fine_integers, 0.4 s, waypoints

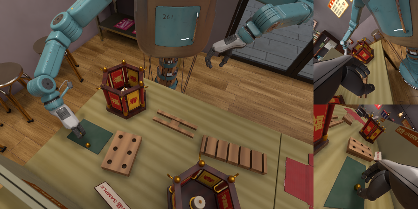R 541 -442 849, 0 0 -100, 79 61 0, 28, tips 15 25 124, 24 68 126, 7 68 125. L 360 141 1033, 0 0 -100, 2 100 0, 30, tips 15 -25 125, 24 -69 125, 7 -69 125. Base. Camera 907 -156 1500, -60 6 -80, 7 100 3
54109,-44214,84918,13793,28194,64,2806,1531,2516,12422,2360,6845,12564,663,6800,12537,35969,14079,103312,302,31394,29,2979,1495,-2457,12460,2397,-6942,12536,696,-6930,12547,0,0,0

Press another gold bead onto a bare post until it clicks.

54090,-44224,82522,13801,28181,51,2788,1538,2461,12410,2360,6784,12520,667,6820,12544,35982,14073,103328,303,31393,27,3018,1511,-2452,12457,2393,-7009,12534,693,-6996,12545,0,3,0
